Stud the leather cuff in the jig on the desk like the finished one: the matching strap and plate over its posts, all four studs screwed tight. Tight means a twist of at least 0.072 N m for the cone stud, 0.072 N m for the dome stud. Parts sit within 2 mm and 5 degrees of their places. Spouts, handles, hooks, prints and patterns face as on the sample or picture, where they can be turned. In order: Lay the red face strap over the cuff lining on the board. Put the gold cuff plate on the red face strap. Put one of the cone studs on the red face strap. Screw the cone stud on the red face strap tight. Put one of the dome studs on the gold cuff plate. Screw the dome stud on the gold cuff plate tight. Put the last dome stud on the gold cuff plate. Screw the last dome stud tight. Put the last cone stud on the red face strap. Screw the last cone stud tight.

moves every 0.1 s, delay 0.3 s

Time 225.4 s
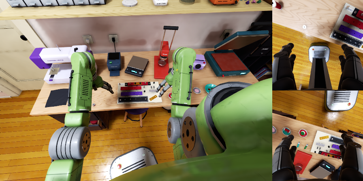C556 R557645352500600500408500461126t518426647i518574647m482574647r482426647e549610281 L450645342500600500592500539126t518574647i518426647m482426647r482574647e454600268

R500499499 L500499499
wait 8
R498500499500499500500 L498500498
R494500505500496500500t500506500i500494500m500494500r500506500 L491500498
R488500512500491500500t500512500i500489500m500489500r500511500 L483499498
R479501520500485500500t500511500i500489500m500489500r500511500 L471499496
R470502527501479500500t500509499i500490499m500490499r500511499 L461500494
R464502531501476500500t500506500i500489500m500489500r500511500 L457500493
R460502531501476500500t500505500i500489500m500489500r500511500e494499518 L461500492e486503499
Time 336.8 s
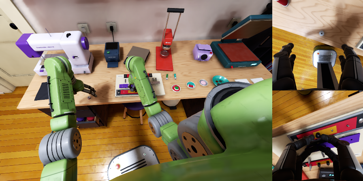C556 R506660365502599514401500515016t517484646i518516645m482510644r482490644e535630293 L425647338500600500592500539126t518574647i518426647m482426647r482574647e446603266

Rm500502501
R500500499r500499500
hold
hold
hold
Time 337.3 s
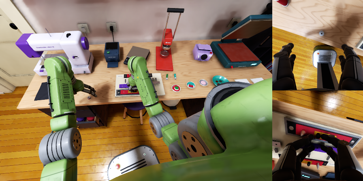C556 R504661365496599513406500466019t518483647i518517646m482517646r482483646e536629292 L425647338500600500592500539126t518574647i518426647m482426647r482574647e446603266

R500499499
hold
R499499499
hold
R500499499
hold
Rt500503500i500498501m500496500r500502501
R501500499499499500500t500505500i500496501m500494500r500504501
R501501499t500505500i500495500
R500501499498500500500t500502499i500496499m500496499r500503499
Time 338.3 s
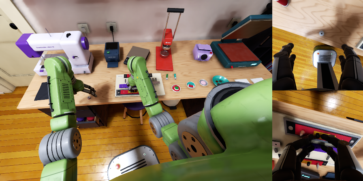C556 R503660365496599513406500466019t518483647i518517646m482517647r482483646e536629292 L425647338500600500592500539126t518574647i518426647m482426647r482574647e446603266

Rt500505498i500491497m500493497r500508497
R500501499499500499500m500493497
Rt500506498
R501501500500500500500r500503499
hold
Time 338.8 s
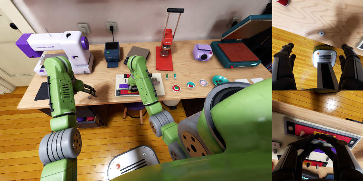C556 R503661365496599510406499466011t518487646i518513647m482510646r482488646e536629293 L425647338500600500592500539126t518574647i518426647m482426647r482574647e446603266

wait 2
Rt500510496i500486494m500492496r500508496
Rt500517492i500477489m500482491r500517491
Rt500520490i500472485m500478488r500522488
Rt500520490i500472485m500479488r500521488
R500501499500502500500
R501501500500505500500
R503501500500518500500
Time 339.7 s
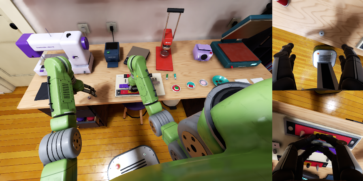C556 R503661365496599510406499466008t518489646i518512646m482504643r482494644e535628294 L425647338500600500592500539126t518574647i518426647m482426647r482574647e446603266

R506500500500539500500
R507500499500554500500e498501502
R508501498500559499500
R506501497500547499500
R503502497500523500500
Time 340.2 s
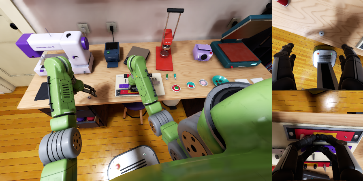C556 R505661365499599510400499495007t518489646i518512646m482504643r482494644e535629295 L425647338500600500592500539126t518574647i518426647m482426647r482574647e446603266

Ri500475487
hold
hold
R500502498t501510496i500487495m500489495r500511495
R500501498t500501500i500499500m500499500r500501500
